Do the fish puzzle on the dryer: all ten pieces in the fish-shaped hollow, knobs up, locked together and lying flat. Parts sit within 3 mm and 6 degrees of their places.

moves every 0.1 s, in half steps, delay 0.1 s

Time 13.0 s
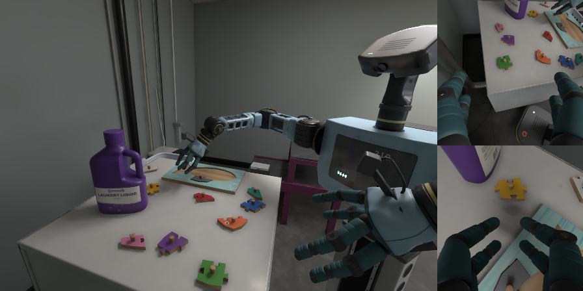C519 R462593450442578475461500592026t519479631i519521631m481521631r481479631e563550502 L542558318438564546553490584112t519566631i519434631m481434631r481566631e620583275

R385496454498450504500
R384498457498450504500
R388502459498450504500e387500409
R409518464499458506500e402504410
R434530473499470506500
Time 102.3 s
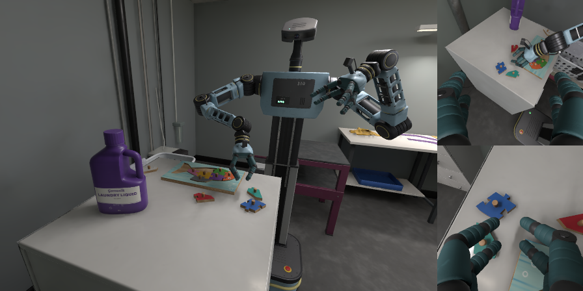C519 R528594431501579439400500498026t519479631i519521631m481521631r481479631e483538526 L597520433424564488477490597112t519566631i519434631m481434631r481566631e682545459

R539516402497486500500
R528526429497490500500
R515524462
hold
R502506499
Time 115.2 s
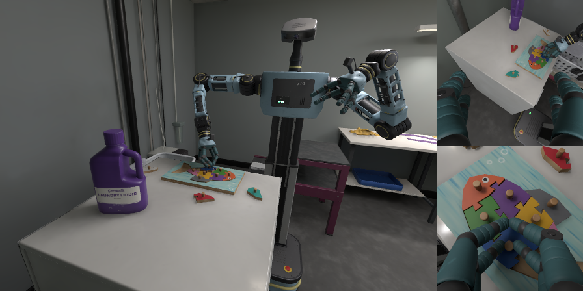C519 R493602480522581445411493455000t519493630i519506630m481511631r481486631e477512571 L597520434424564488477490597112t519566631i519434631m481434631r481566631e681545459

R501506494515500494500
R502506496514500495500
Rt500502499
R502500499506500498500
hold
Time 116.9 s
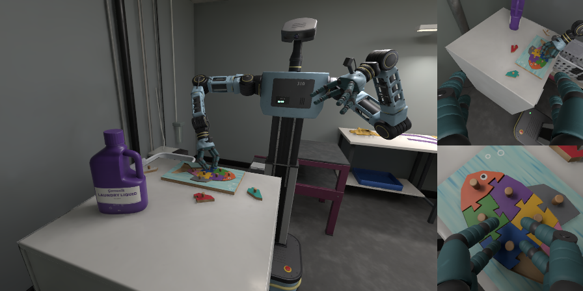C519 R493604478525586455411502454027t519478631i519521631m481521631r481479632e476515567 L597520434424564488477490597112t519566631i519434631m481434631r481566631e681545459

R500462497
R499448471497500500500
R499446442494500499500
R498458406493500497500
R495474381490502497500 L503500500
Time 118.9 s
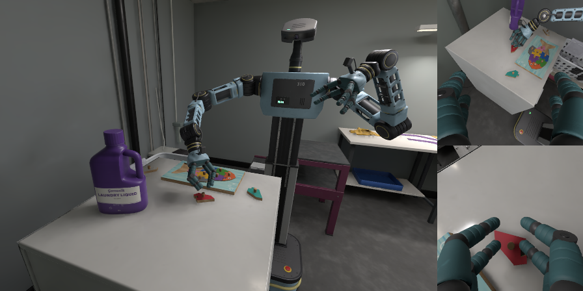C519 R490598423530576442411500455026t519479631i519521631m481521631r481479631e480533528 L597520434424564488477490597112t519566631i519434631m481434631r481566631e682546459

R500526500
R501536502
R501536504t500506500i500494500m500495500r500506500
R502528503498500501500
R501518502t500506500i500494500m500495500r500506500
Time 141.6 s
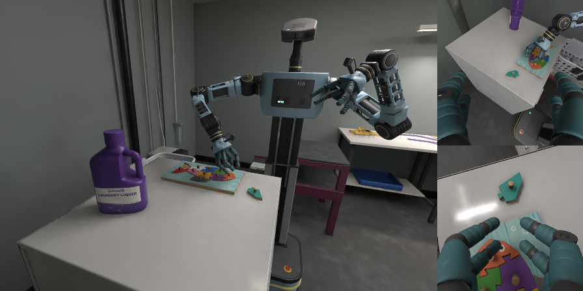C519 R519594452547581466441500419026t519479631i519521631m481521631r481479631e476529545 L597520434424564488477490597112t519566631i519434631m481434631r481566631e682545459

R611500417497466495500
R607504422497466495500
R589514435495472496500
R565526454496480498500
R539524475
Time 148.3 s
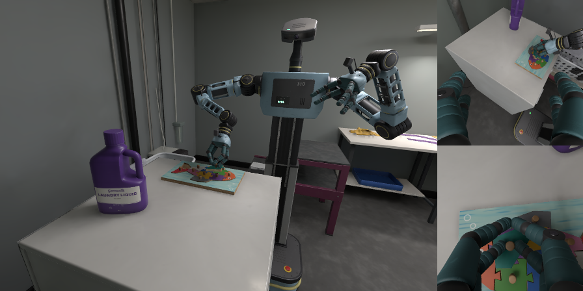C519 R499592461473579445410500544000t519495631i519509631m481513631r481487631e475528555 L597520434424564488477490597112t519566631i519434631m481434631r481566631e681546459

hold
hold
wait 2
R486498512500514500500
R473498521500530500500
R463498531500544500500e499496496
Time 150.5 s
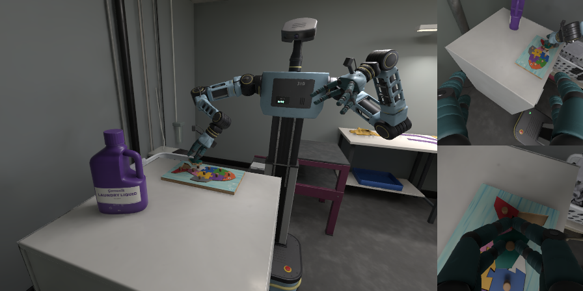C519 R471593482438579499497500600000t519495631i519509631m481513631r481487631e476530552 L597520434424564488477490597112t519566631i519434631m481434631r481566631e682545459

R461502535500550500500
R461502535500550500500
R463506534501550502500
R464510533500546500500
R472518527500538500500
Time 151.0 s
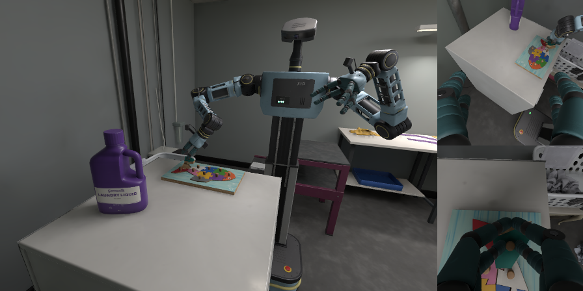C519 R463594490442579520532499595000t519495631i519509631m481513631r481487631e476530551 L597520434424564488477490597112t519566631i519434631m481434631r481566631e682545459

R479524519500528500500
R489530512
R496530508
R501522504
hold
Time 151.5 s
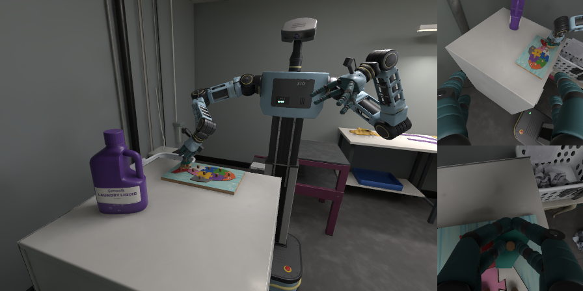C519 R459599493446579529546499589000t519495631i519509631m481513631r481487631e477533549 L597520434424564488477490597112t519566631i519434631m481434631r481566631e682545459

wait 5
R503498500
hold
hold
hold
R501500502501502502500
R501502502
R501504502
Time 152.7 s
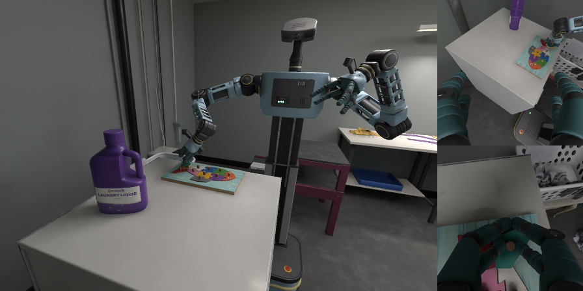C519 R459600493446579529546499589000t519495631i519509631m481513631r481487631e477533549 L597520434424564488477490597112t519566631i519434631m481434631r481566631e682545459

R503506500
R502506503
R502506503
R502506503
R501508502
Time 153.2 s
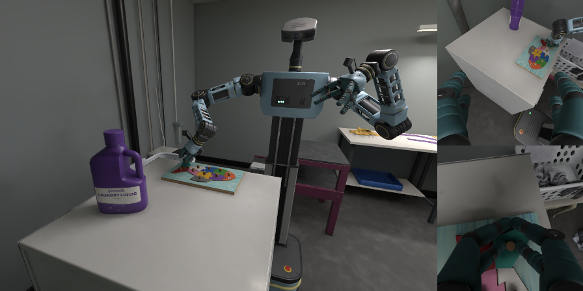C519 R459601493445578530547499588000t519495631i519509631m481513631r481487631e477534548 L597520434424564488477490597112t519566631i519434631m481434631r481566631e682545459

R501508502
R501510502
R503508500
R504506502
hold
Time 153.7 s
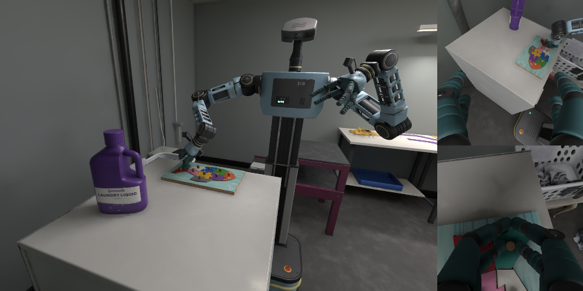C519 R459603493445578530547499588000t519495631i519509631m481513631r481487631e477535548 L597520434424564488477490597112t519566631i519434631m481434631r481566631e682545459

hold
hold
hold
Rt500497500i500501499m500498499r500502499
Rt500489500i500508500m500504500r500496500
R501498502t500484500i500513500m500507500r500492500
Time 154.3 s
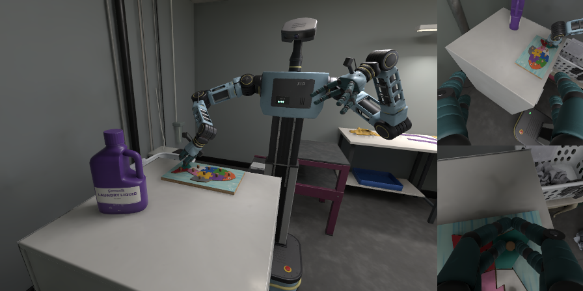C519 R459604493445578530547499588000t519495631i519509631m481513631r481487631e477535548 L597520434424564488477490597112t519566631i519434631m481434631r481566631e682545459

Rt500486500m500508500r500492500
Rm500505500
Rt500497500r500498500
hold
R501496502t500494500i500507500m500507500r500493500
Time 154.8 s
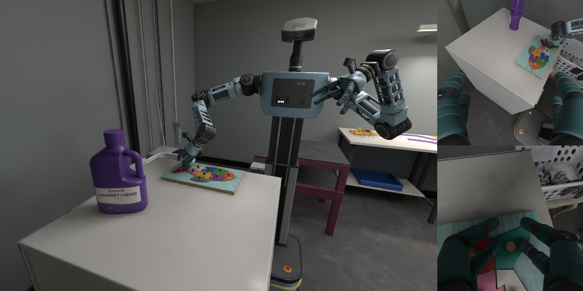C519 R459604493445578530547499588027t519478631i519521631m481521631r481479631e477535548 L597520434424564488477490597112t519566631i519434631m481434631r481566631e682545459

R501480502t500487500i500513500m500514500r500487500
R501458502
R501428502t500493500
R503404500498498501500r500496500
R515390494500492500500
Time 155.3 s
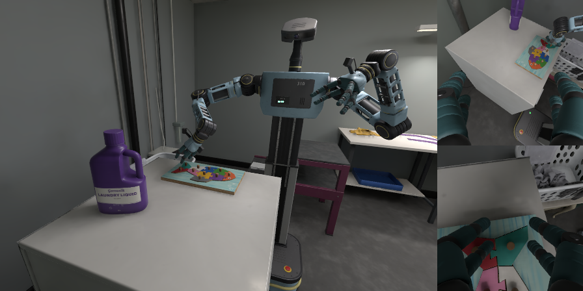C519 R459597493445578529547500588051t519466631i519533631m481533631r481467631e477533549 L597520434424564488477490597112t519566631i519434631m481434631r481566631e682545459

R528388488500482500500
R545404478500472500500
R560428470500462500500
R563450468501460502500
R557466470501464502500
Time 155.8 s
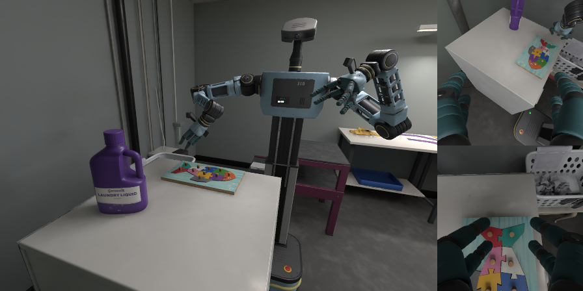C519 R465579489442579521535500594052t519466631i519534631m481534631r481466631e475527551 L597520434424564488477490597112t519566631i519434631m481434631r481566631e682545459

R538480481500476500500
R520490491
hold
hold
hold
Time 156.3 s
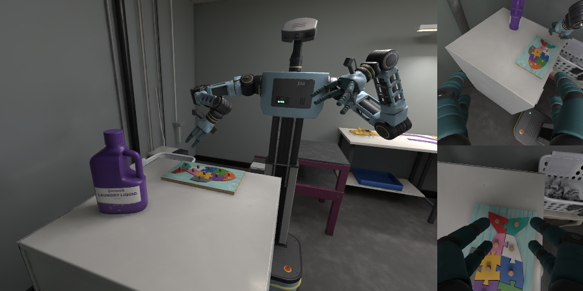C519 R472575485439578511518500598052t519466631i519534631m481534631r481466631e475528549 L597520434424564488477490597112t519566631i519434631m481434631r481566631e682545459

hold
hold
hold
hold
hold
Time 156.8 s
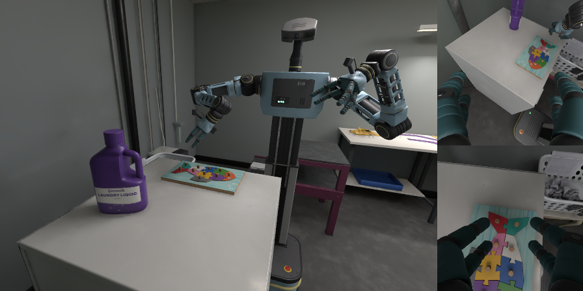C519 R472575485439579512519500598052t519466631i519534631m481534631r481466631e475528549 L597520434424564488477490597112t519566631i519434631m481434631r481566631e682545459

hold
hold
hold
hold
hold
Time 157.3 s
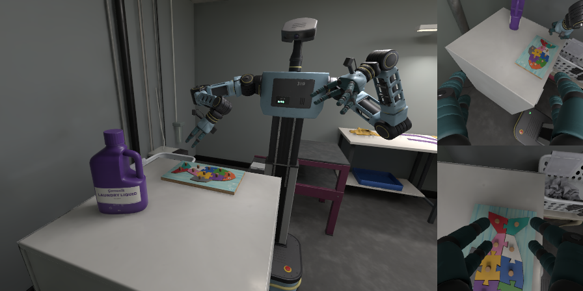C519 R472575485439579512519500598052t519466631i519534631m481534631r481466631e475528549 L597520434424564488477490597112t519566631i519434631m481434631r481566631e682545459

done
